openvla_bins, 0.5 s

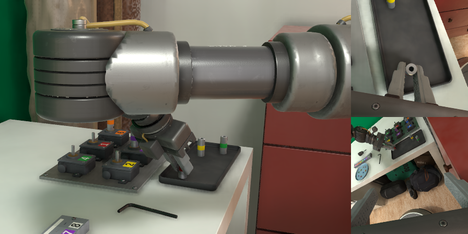R 511 -160 955, -83 53 20, 30 11 95, 110. L 12 94 965, 38 66 64, 74 20 -64, 15. Camera 1098, 3 -96 -26

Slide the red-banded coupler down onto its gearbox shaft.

128 128 128 128 128 128 255 111 79 128 129 117 125 0
